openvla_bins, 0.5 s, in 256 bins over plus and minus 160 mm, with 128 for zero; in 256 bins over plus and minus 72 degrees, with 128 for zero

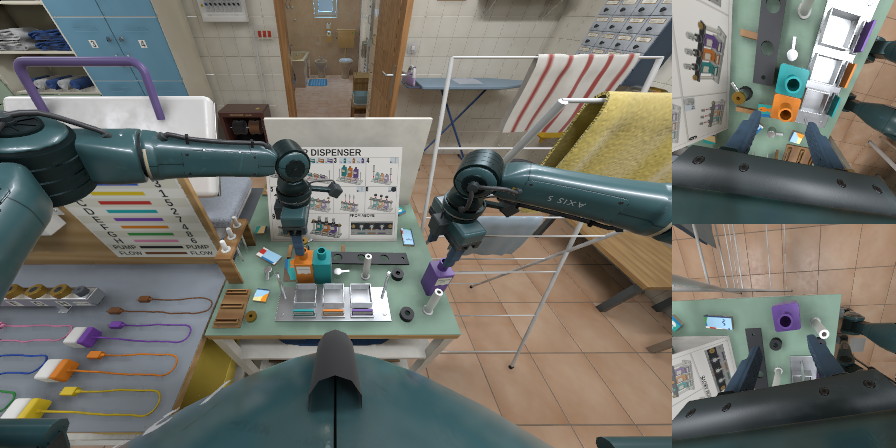R 241 58 515, 6 67 74, 19 72 -67, 62. L -84 37 547, 0 73 69, 0 69 -73, 62. Base. Head 0 44. Camera 565, 0 -72 -69

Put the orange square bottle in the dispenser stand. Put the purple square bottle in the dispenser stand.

148 131 129 122 130 138 145 128 128 128 128 128 128 144 128 128 128 128 128
